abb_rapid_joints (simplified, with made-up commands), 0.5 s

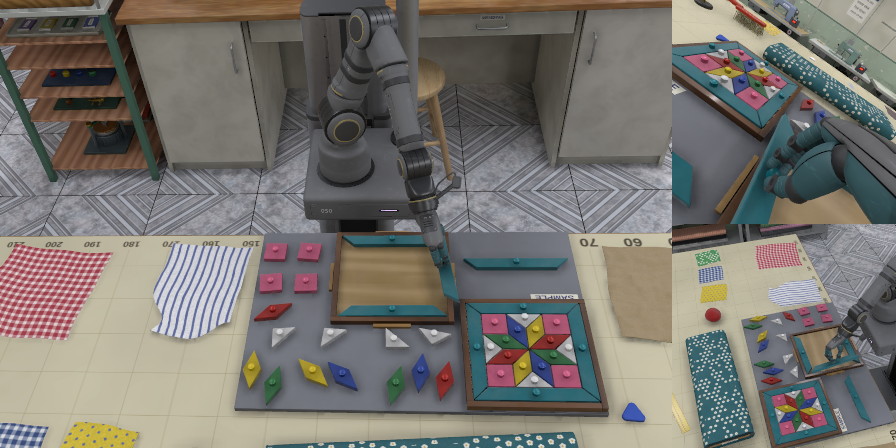R joints -106 15 -74 132 21 7 23, 402 234 78, -1 25 -97, 100 1 -1, 7, tips 13 28 105, 21 47 106, 5 48 106. Torso joints 540. Base. Camera 1477 152 1270, -70 -9 -71, -6 100 -7
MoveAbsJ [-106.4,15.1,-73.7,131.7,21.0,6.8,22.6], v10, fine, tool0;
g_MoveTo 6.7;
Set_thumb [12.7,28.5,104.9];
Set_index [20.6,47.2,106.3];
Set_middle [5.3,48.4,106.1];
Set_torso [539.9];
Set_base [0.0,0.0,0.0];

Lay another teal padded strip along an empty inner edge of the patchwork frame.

MoveAbsJ [-102.6,18.5,-69.8,133.1,24.6,5.0,25.9], v50, fine, tool0;
g_MoveTo 0.0;
Set_thumb [13.5,35.5,103.1];
Set_index [19.6,43.4,105.2];
Set_middle [5.1,45.1,104.9];
